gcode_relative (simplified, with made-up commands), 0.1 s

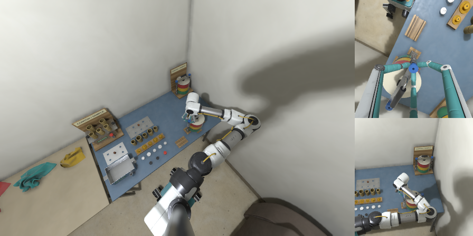R 314 -499 198, 0 -1 -100, 98 -18 1, 21, tips 0 -18 199, 15 8 198, -15 8 199. Base. Head -46 59. Camera 35 -61 1102, 36 -37 -86, -72 -69 0

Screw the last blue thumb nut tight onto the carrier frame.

G91 G1 X0.3 Y0.3 Z0.6 A0.0 B0.0 C0.0 S20.3
M100 (thumb) 0.0 -13.3 4.0
M100 (index) 12.1 8.7 5.5
M100 (middle) -13.2 12.5 6.5
